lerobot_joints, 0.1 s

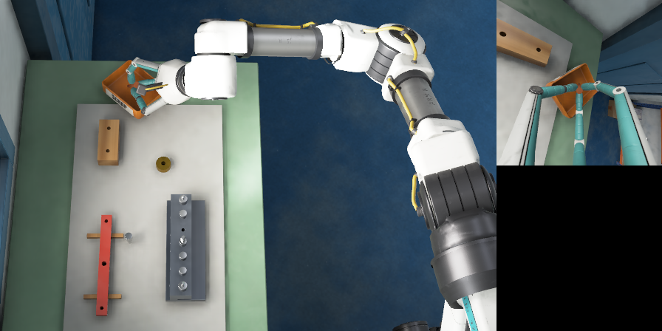R joints -14 65 32 105 -139 77 -72, 513 -664 51, 45 -45 -77, -39 -87 28, 9, tips 0 -10 199, 10 5 199, -9 6 199. Torso joints 280. Base. Camera 540 180 1544, -13 -39 -91, -98 18 7
{"j1.pos": -13.6, "j2.pos": 65.1, "j3.pos": 32.4, "j4.pos": 104.6, "j5.pos": -139.1, "j6.pos": 77.3, "j7.pos": -71.6, "grip.pos": 5, "thumb_x.pos": 0.0, "thumb_y.pos": -10.3, "thumb_z.pos": 198.5, "index_x.pos": 9.6, "index_y.pos": 5.5, "index_z.pos": 198.8, "middle_x.pos": -9.3, "middle_y.pos": 5.6, "middle_z.pos": 198.9, "t1.pos": 279.9, "forward.pos": 0.0, "left.pos": 0.0, "turn_left.pos": 0.0}

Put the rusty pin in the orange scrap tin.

{"j1.pos": -13.6, "j2.pos": 65.1, "j3.pos": 32.5, "j4.pos": 104.6, "j5.pos": -139.0, "j6.pos": 77.3, "j7.pos": -71.6, "grip.pos": 0, "thumb_x.pos": 0.0, "thumb_y.pos": -4.3, "thumb_z.pos": 196.5, "index_x.pos": 1.6, "index_y.pos": 0.5, "index_z.pos": 195.8, "middle_x.pos": -0.3, "middle_y.pos": 1.6, "middle_z.pos": 195.9, "t1.pos": 279.9, "forward.pos": 0.0, "left.pos": 0.1, "turn_left.pos": 0.0}
